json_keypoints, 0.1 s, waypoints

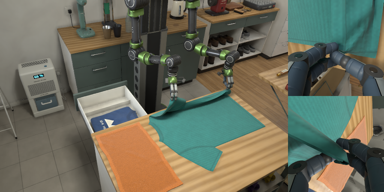R 515 -168 967, 69 -29 -66, 61 -25 75, 0, tips 0 0 139, 12 9 145, -12 8 145. L 499 327 888, 48 -9 -87, -86 16 -48, 0, tips 0 -1 139, 12 -5 145, -12 0 143. Base. Camera 1454 -877 1901, -69 37 -62, 45 89 2
{"right": {"points": [431.9, -132.8, 1046.6, 508.8, -165.1, 959.8, 521.0, -170.1, 974.8], "thumb": [0.0, 0.2, 138.5], "index": [11.5, 8.6, 144.8], "middle": [-11.5, 8.3, 144.6]}, "left": {"points": [441.9, 338.5, 993.3, 490.4, 329.1, 883.5, 507.6, 325.8, 893.2], "thumb": [0.0, -0.9, 139.5], "index": [11.5, -4.7, 144.9], "middle": [-11.5, -0.2, 142.6]}, "base": [0.0, 0.0, 0.000]}

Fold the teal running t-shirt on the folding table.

{"right": {"points": [478.3, -138.7, 1027.9, 551.0, -166.3, 936.0, 564.3, -171.1, 950.2], "thumb": [0.0, 15.3, 129.0], "index": [11.5, -11.1, 134.4], "middle": [-11.5, -10.3, 134.5]}, "left": {"points": [465.7, 330.9, 985.8, 509.9, 327.0, 873.8, 527.8, 325.7, 882.7], "thumb": [0.0, -18.6, 128.1], "index": [11.5, 15.0, 133.7], "middle": [-11.5, 15.5, 133.5]}, "base": [-0.3, 0.1, 0.000]}
